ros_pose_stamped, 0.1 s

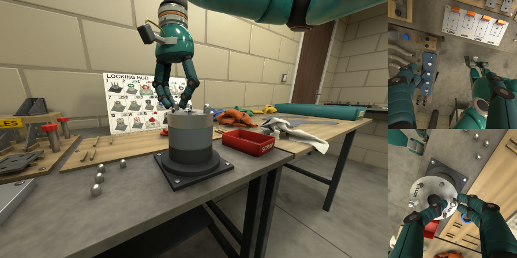R 442 -229 1001, 0 0 -100, 93 35 0, 18, tips 0 -18 146, 12 17 147, -12 16 147. L 339 403 1262, 0 0 -100, 0 -100 0, 126, tips 0 75 145, 12 -74 147, -12 -74 147. Base. Head -40 15. Camera 175 -60 1018, 74 -62 -26, -64 -77 0
right_pose: {position: {x: 0.4415, y: -0.2293, z: 1.0015}, orientation: {x: 0.568, y: 0.823, z: -0.001, w: 0.002}}
right_gripper: {position: 0.0175}
right_thumb: {thumb_x: 0.0000, thumb_y: -0.0180, thumb_z: 0.1457}
right_index: {index_x: 0.0115, index_y: 0.0169, index_z: 0.1468}
right_middle: {middle_x: -0.0115, middle_y: 0.0163, middle_z: 0.1466}
left_pose: {position: {x: 0.3392, y: 0.4028, z: 1.2622}, orientation: {x: 1.000, y: 0.000, z: 0.002, w: 0.000}}
left_gripper: {position: 0.1261}
left_thumb: {thumb_x: 0.0000, thumb_y: 0.0751, thumb_z: 0.1455}
left_index: {index_x: 0.0115, index_y: -0.0740, index_z: 0.1466}
left_middle: {middle_x: -0.0115, middle_y: -0.0740, middle_z: 0.1466}
base: {forward: 0.0000, left: 0.0000, turn_left: 0.000}
head: {pan: -0.698, tilt: 0.262}

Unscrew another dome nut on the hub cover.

right_pose: {position: {x: 0.4416, y: -0.2284, z: 1.0014}, orientation: {x: 0.754, y: 0.657, z: 0.001, w: 0.001}}
right_gripper: {position: 0.0177}
right_thumb: {thumb_x: 0.0000, thumb_y: -0.0186, thumb_z: 0.1457}
right_index: {index_x: 0.0115, index_y: 0.0167, index_z: 0.1468}
right_middle: {middle_x: -0.0115, middle_y: 0.0171, middle_z: 0.1467}
left_pose: {position: {x: 0.3390, y: 0.4028, z: 1.2629}, orientation: {x: 1.000, y: 0.000, z: 0.002, w: 0.000}}
base: {forward: 0.0000, left: -0.0001, turn_left: 0.000}
